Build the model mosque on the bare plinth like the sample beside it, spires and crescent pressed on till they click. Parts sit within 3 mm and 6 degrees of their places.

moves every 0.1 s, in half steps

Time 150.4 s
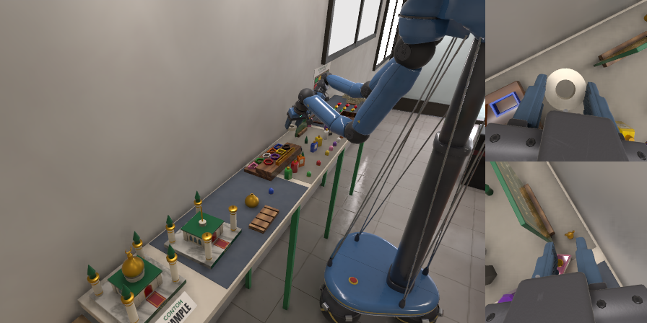C530 R597665682449578463440498580027e667616634 L566662623483587547594500533051e616627527

L456440423500482500500
L450454413500482500500
L447466406500482500500
L446480404498480499500
L446488404498480499500
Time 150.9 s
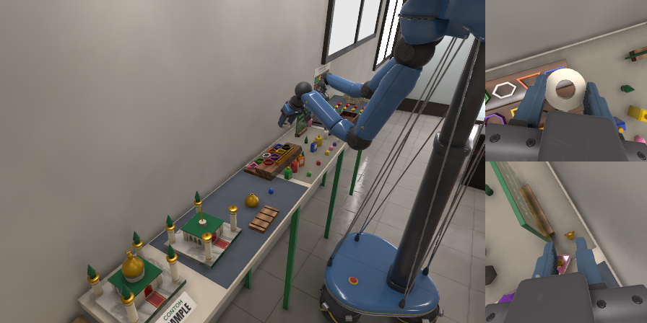C530 R597665682449578463440498580027e667616634 L553649600476586544587500549050e615630518

L447494402500480500500
L445498401499478502500
L445500401497478501500
L446500404500478500500
L446500404500478500500
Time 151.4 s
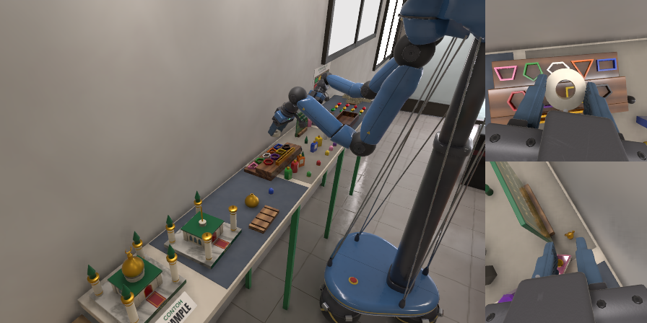C530 R597665682449578464440498580027e667616634 L538647573468587538576500565050e616632509

L446500404499478502500
L447500402497478501500
L447500402498478499500
L447500402500478500500
L446500404500478500500
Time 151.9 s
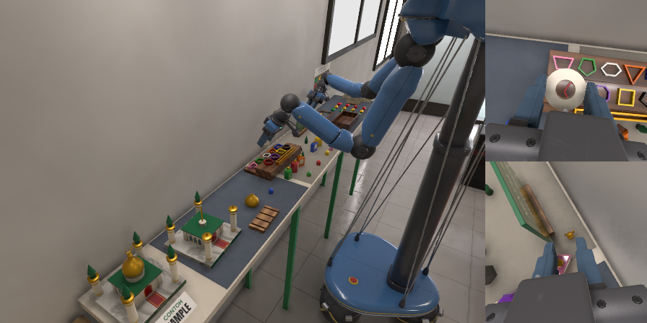C530 R597665682449578464440498580027e667616634 L523648546461587530561500579050e613632504

L446498404499478502500
L447498402499478502500
L447500402500478500500
L447498402498478499500
L449500403497478501500
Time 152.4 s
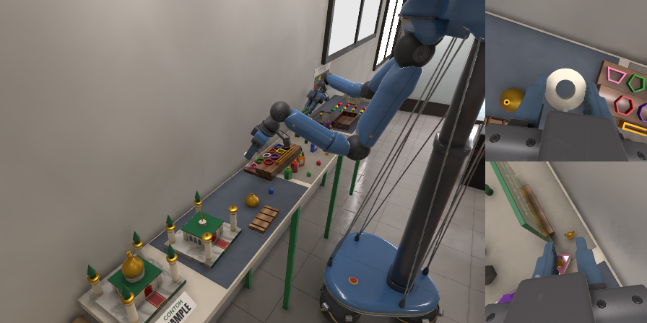C530 R597665682449578464440498580027e667616634 L506648517455587521541500591050e606630499

L449500403499478502500
L449498403500480500500
L449498403500480500500
L449498403499480502500
L449500403497480501500
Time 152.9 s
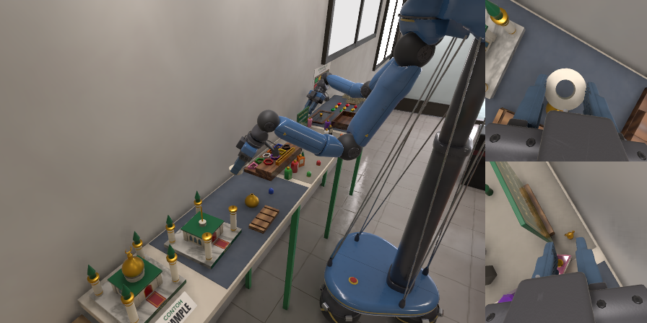C530 R597665682449578464440498580027e667616634 L492648490451587512523500597050e595625492

L449500403498480499500
L449498403500480500500
L449498403500482500500
L448498404500484500500
L450498405499484502500
